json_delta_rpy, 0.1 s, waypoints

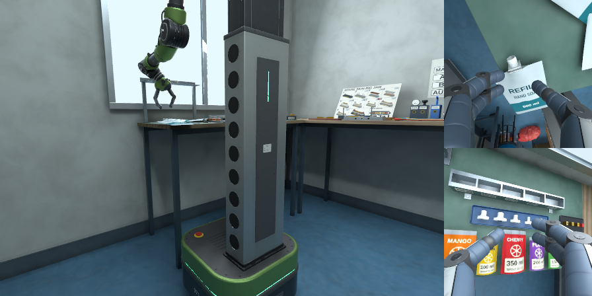R 440 -393 1089, 51 -26 -82, 15 -91 39, 38, tips 0 -28 145, 12 27 147, -12 27 147. L 420 169 921, -18 -1 -98, -37 -93 7, 38, tips 0 28 146, 12 -27 147, -12 -27 147. Base. Camera -774 667 864, 79 -59 -15, -60 -80 -1

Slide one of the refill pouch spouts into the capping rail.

{"right": {"position": {"x": 2.0, "y": -3.7, "z": -1.9}, "rotation": {"roll": 0.3, "pitch": 0.1, "yaw": 0.0}, "thumb": {"thumb_x": 0.0, "thumb_y": -0.3, "thumb_z": 0.1}, "index": {"index_x": 0.0, "index_y": -0.5, "index_z": 0.4}, "middle": {"middle_x": 0.0, "middle_y": -0.5, "middle_z": 0.4}}, "left": {"position": {"x": 1.8, "y": -3.0, "z": -0.1}, "rotation": {"roll": 0.2, "pitch": -0.1, "yaw": -0.6}, "thumb": {"thumb_x": 0.0, "thumb_y": -0.5, "thumb_z": -0.7}, "index": {"index_x": 0.0, "index_y": 0.4, "index_z": 0.2}, "middle": {"middle_x": 0.0, "middle_y": 0.4, "middle_z": 0.2}}, "base": {"forward": 0.1, "left": -0.4, "turn_left": 0.0}}
